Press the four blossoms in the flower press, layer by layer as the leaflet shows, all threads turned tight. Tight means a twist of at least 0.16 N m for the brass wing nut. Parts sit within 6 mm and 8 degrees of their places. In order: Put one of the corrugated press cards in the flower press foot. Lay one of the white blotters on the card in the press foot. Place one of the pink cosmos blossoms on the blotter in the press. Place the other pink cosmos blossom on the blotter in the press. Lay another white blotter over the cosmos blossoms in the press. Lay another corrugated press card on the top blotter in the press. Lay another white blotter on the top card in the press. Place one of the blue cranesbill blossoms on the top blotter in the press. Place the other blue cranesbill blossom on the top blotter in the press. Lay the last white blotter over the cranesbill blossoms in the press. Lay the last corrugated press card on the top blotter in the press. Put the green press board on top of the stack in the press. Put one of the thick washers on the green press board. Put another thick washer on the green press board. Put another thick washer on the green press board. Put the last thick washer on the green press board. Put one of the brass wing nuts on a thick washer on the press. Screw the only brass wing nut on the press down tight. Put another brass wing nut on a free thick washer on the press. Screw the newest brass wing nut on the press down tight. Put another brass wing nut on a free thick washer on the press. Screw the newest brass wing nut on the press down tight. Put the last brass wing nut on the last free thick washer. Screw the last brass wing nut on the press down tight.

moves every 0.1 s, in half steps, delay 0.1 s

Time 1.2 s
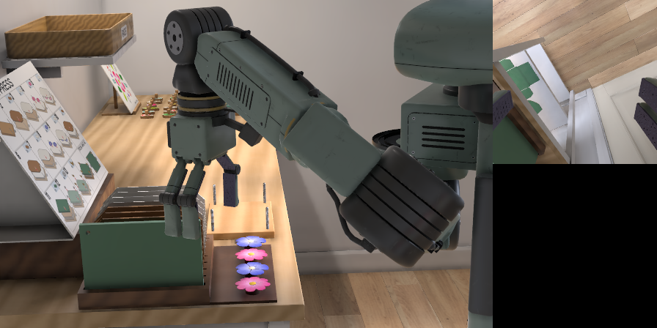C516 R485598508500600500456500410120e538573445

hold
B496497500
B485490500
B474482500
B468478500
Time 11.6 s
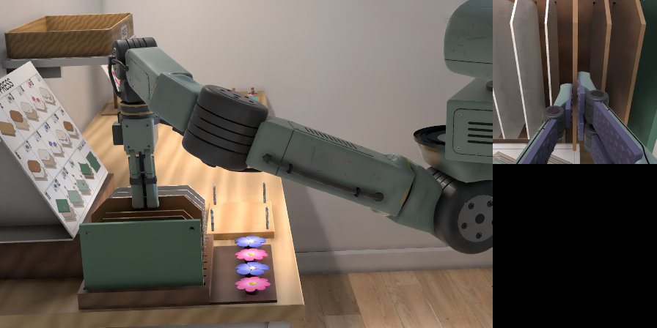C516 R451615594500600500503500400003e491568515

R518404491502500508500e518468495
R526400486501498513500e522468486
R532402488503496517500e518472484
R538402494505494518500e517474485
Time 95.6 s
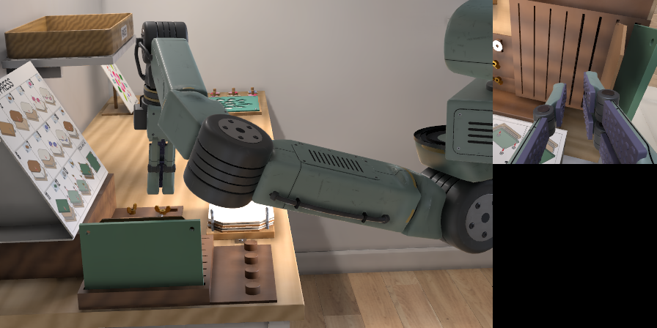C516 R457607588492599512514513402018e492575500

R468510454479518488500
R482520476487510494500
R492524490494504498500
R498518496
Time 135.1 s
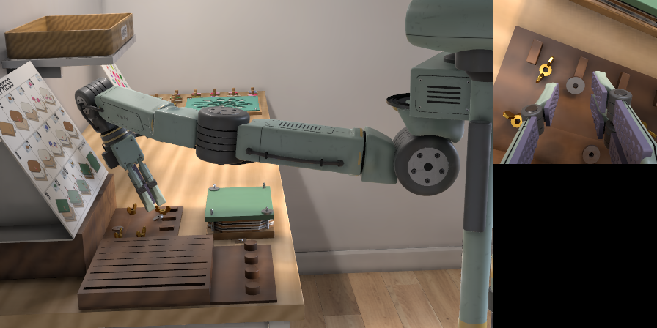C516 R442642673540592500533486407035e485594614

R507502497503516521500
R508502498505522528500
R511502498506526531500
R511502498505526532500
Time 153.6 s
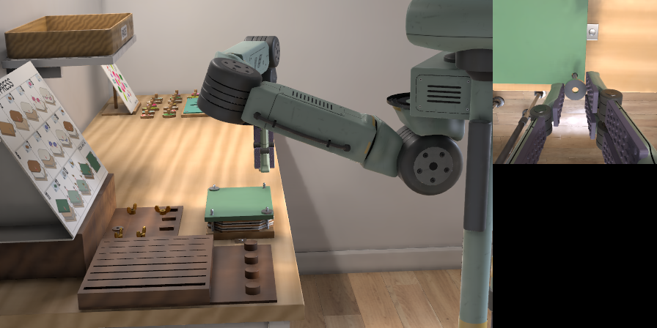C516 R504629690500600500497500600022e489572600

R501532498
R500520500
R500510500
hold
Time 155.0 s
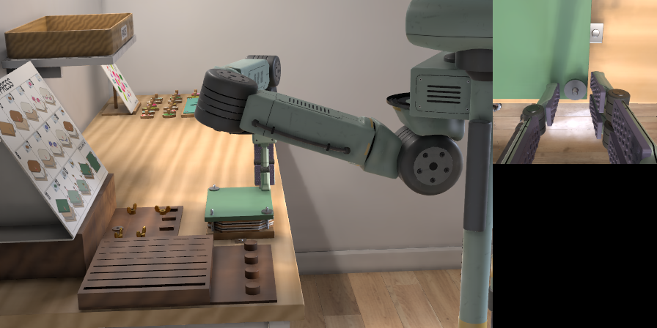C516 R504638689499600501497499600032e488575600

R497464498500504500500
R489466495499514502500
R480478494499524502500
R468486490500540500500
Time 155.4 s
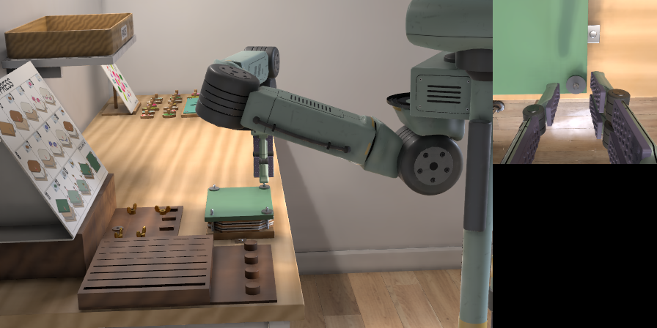C516 R503633689499600500502500600032e489573599

R458490484500552500500
R449492480500564500500e492528480
R443490481499574502500e492530480
R440492478499578502500
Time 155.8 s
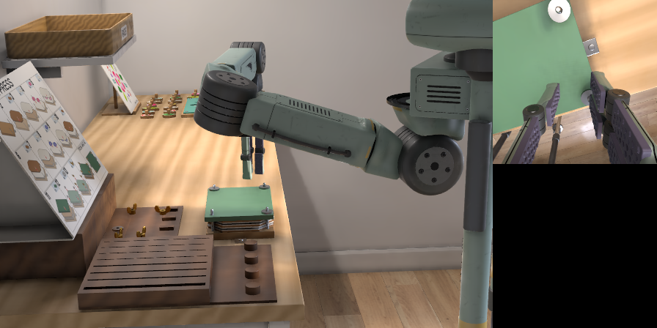C516 R493630685499600501544500590032e487578595

R440494478499578502500
R436500476501576503500
R432504476501578503500
R430506474501576503500
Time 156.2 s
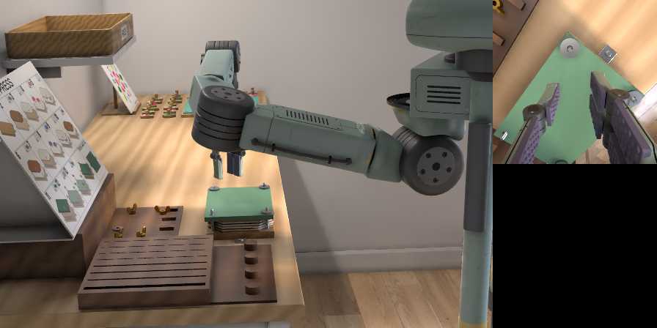C516 R479629680499600501585500552032e486583590

R430508474501578503500
R428510475501580503500
R428510475501580503500
R430510474501578503500
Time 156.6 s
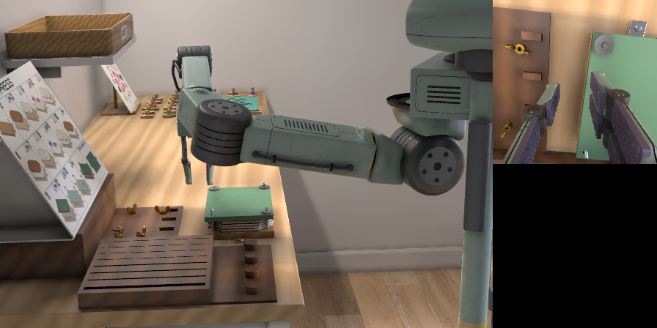C516 R466631676499600503600501504032e486587587

R429510473499578504500
R431510473499576504500
R431510473499578502500
R434512472499580502500
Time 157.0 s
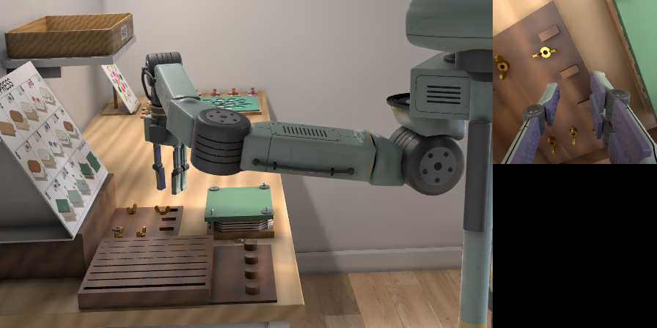C516 R449633669499600503583503444032e485591586

R438512474497578501500
R440512474496574502500
R445510475496570502500
R453510477496562502500
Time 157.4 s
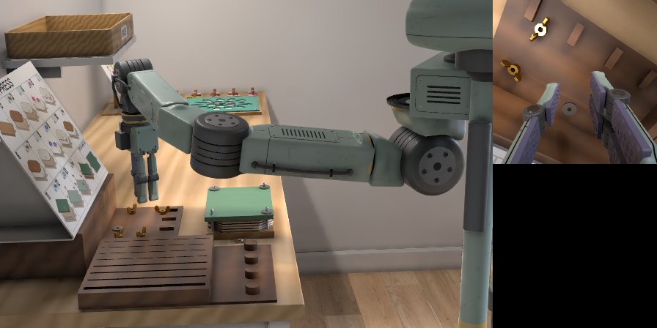C516 R438635664500600502547502412032e485592588

R459510482499552502500
R469514486499538502500
R476520489499528502500
R489524495499516502500
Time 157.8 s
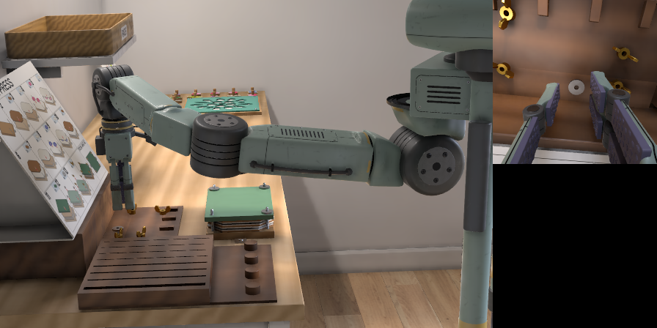C516 R429638660500600500510500401032e485593591

R496526499
R498516499500502500500
R500506500
hold
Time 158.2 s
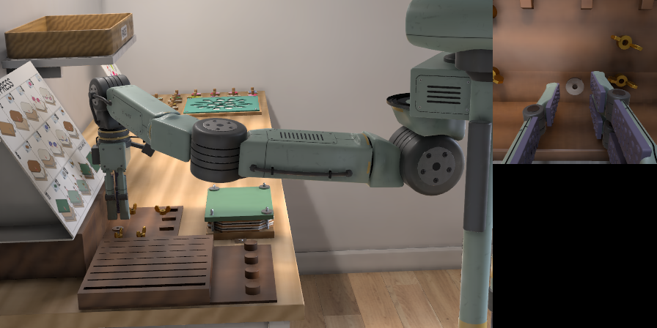C516 R427642659500600500503500400032e484595591

hold
R500514500
R498528499
R498532499
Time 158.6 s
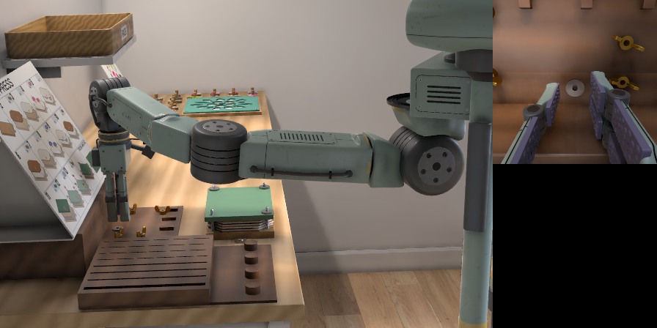C516 R427644659500600500502500400032e484596591

R500526500
R502520501
R500512500
hold
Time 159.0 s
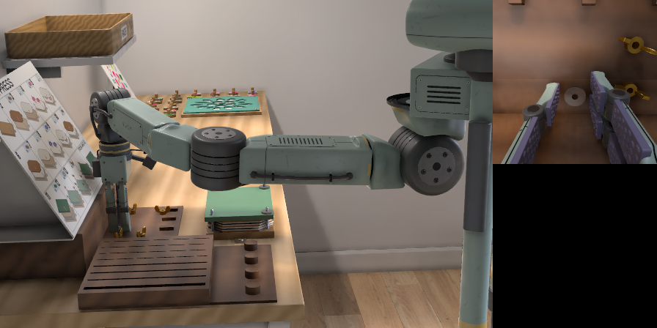C516 R427650659500600500502500400032e484599590

hold
R500500500500500500486
hold
hold
hold
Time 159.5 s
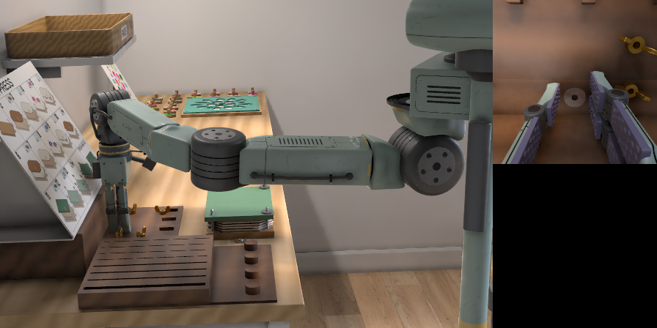C516 R427650659500600500502500400025e484599590

hold
hold
R500500500500498500495
hold
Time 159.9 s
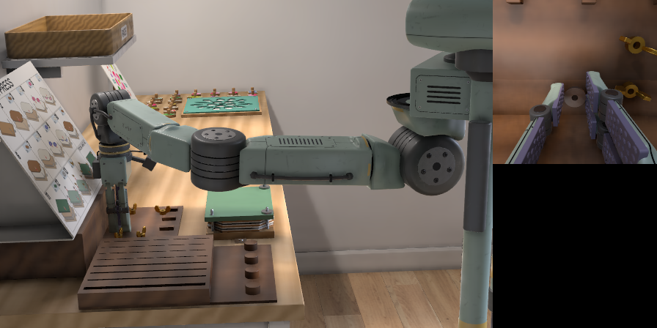C516 R427650659500600500502500400022e484599590

R500500500500500500500
hold
hold
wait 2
R500482500
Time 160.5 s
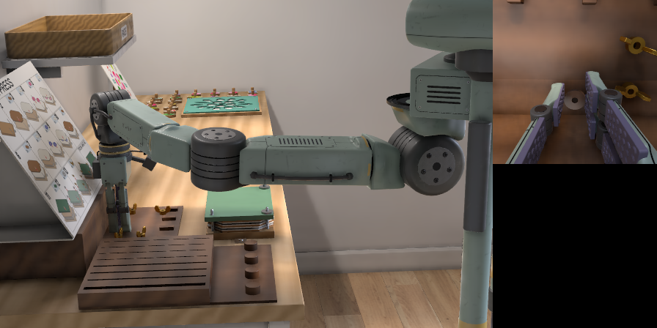C516 R427650659500600500503500400022e484599590

R506464499
R527454492
R551458486e508490457
R571458481e510484446
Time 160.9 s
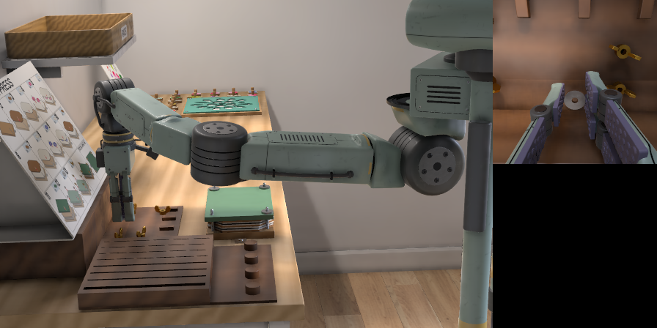C516 R431643658500600500503500400022e485596588

R585460478e517462439
R593460476e521458437
R595460475e522464443
R592460475e528452444
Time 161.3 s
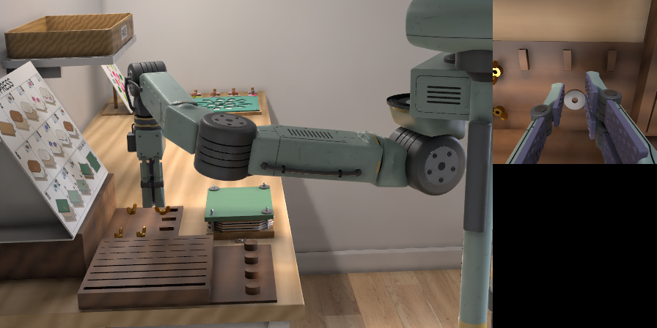C516 R451633653499600500503500400022e489588572

R593462476e530448453
R593462476
R588466478
R574472480
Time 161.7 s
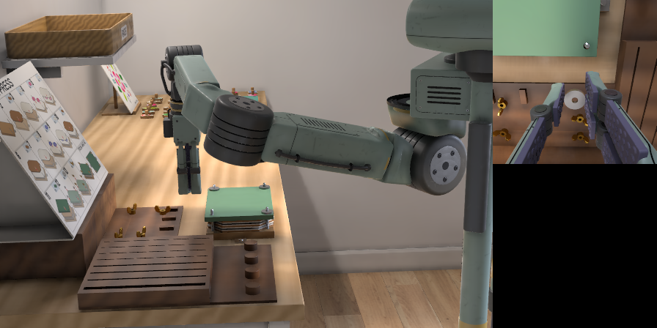C516 R468626649499600500503500400022e494580564

R556484485
R532504493
R511518498
R503516499
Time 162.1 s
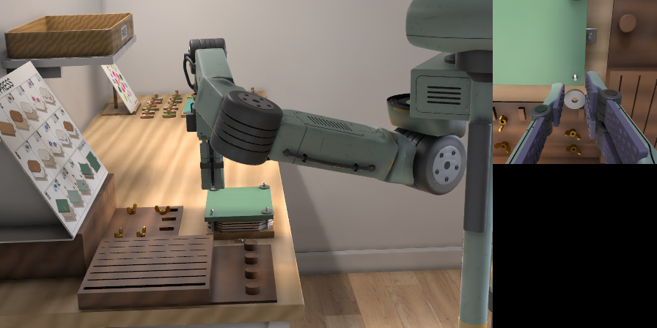C516 R478625646500600500503500400022e497579559

hold
hold
hold
R503518499
R504538501
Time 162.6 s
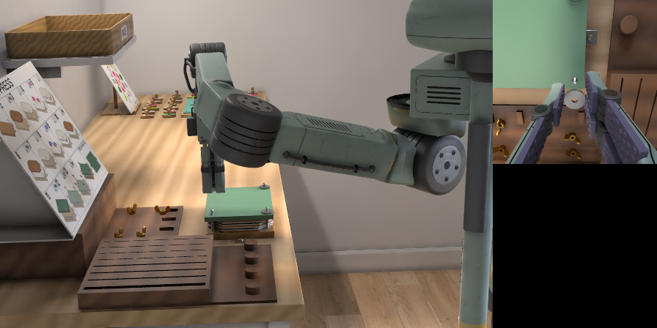C516 R478626646500600500503500400022e497580559

R504544501
R503538499
R502528501
R500522500
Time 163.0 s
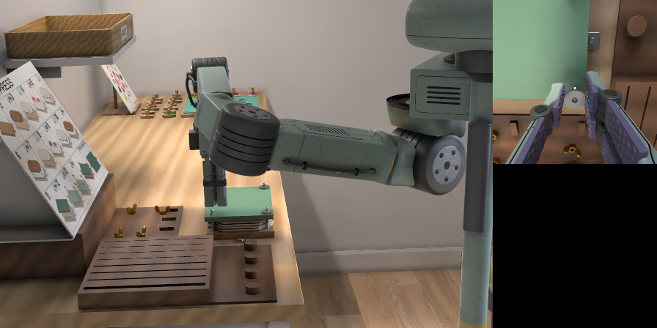C516 R479634646500600500503500400022e496584558

hold
R500502500
hold
hold
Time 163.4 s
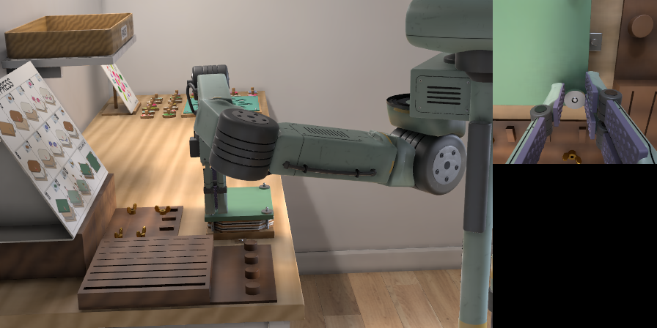C516 R479636646500600500503500400022e496584558

R500506500
R500512500500500500510
R500510500
hold
hold
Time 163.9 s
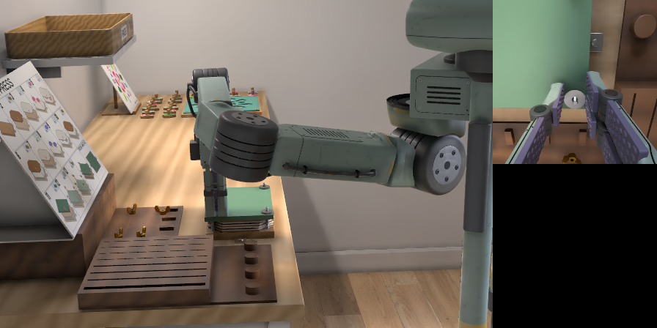C516 R479638646500600500503500400028e496585558

hold
hold
R500480500
R496464499500496500500
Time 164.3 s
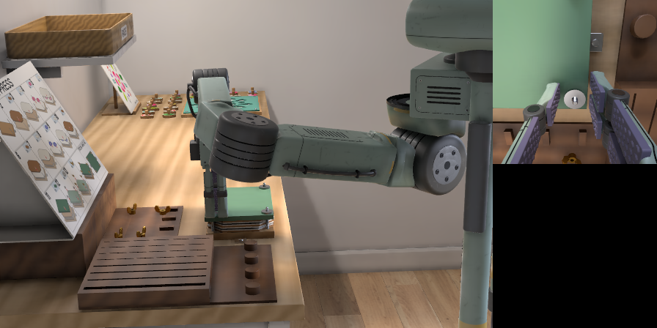C516 R479637646500600500503500400032e496585558

R483464500499486502497
R467478499499474504500
R450490500498458506497
R435496497498444506500
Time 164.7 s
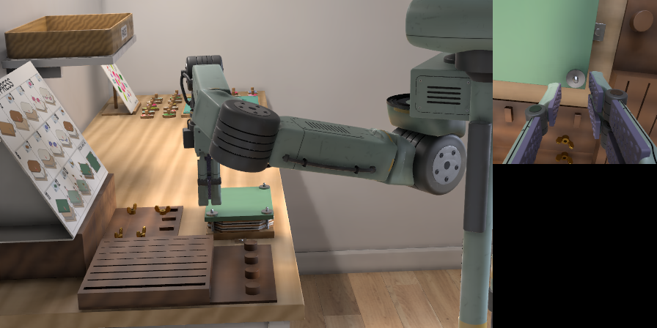C516 R474631646498600500517500401029e496581559

R421502495501432506500
R412510494503424502500
R414516495506426499500
R417520497504428498500
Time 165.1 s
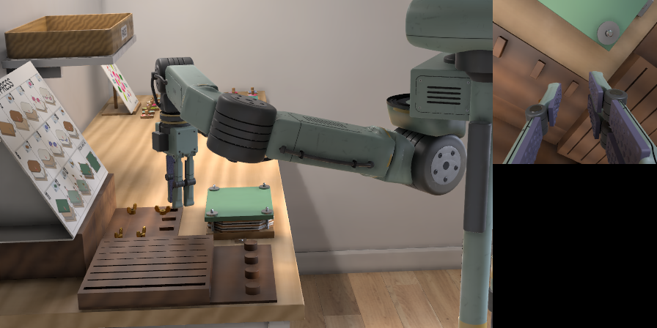C516 R455633645497600499568501426029e495579563

R428520502502436497500
R439516507501446498500
R456520508500458500500
R468524507500468500500
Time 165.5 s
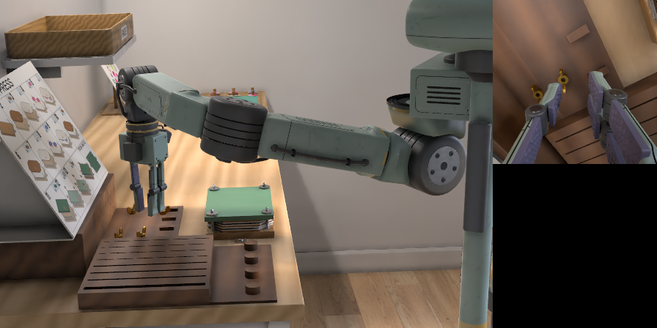C516 R443636645500600500590500456029e492581569

R482528502502482501500
R493528500502494501500
R500518500
hold
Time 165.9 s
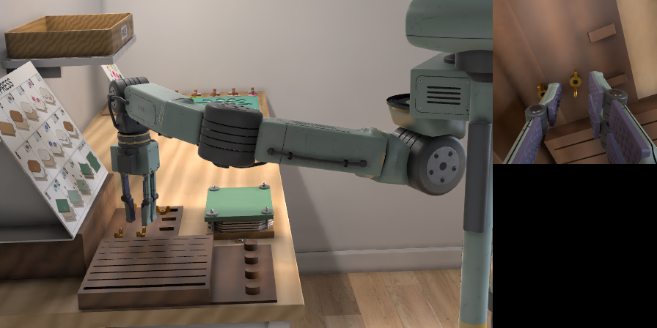C516 R440642646500600500594500467029e491583571

hold
hold
R498516499
R498532499500502500500
R500538500
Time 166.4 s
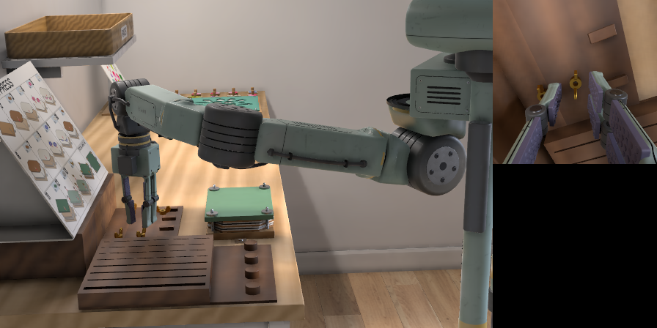C516 R439643646500600500594500467029e490584571

R500530500
R500516500
hold
hold
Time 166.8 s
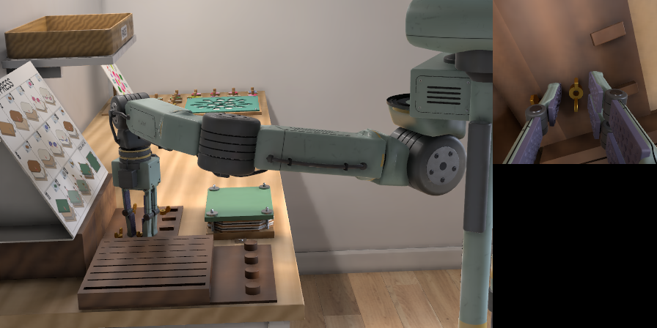C516 R439649646500600500594500466029e490587571

R500500500500500500471
hold
hold
hold
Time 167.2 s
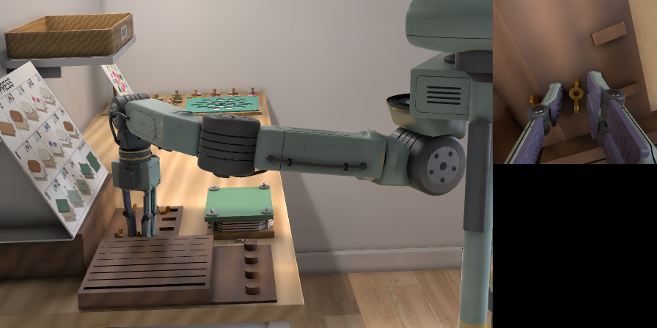C516 R439649646500600500594500466019e490587571

hold
hold
hold
hold
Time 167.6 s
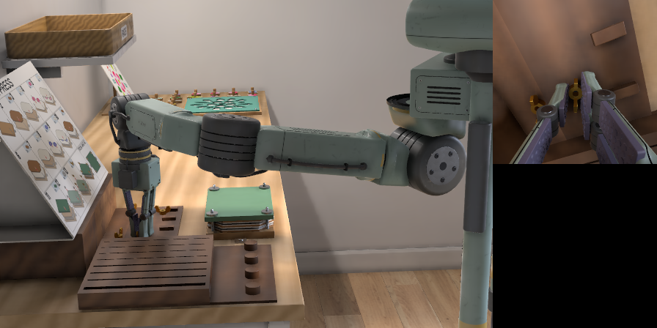C516 R439649646500600500594500466012e490587571

hold
hold
R504480501
R514460500
R540448501500496500500
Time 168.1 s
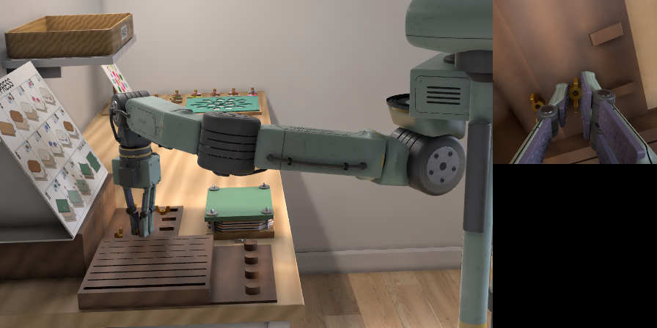C516 R440647646500600500594500466012e490587571

R571446502500492500500
R592448500498492499500
R601450501499492497500
R605452502499490497500
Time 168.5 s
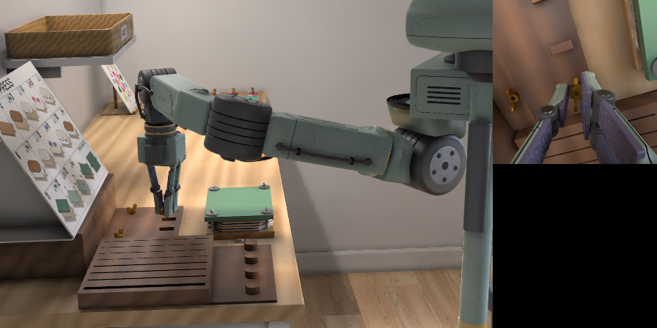C516 R455636646499600500596501471012e494579565

R607454503501486498500
R610462502501484498500
R608470501499480497500e512496479
R610478502499476497500e507500486
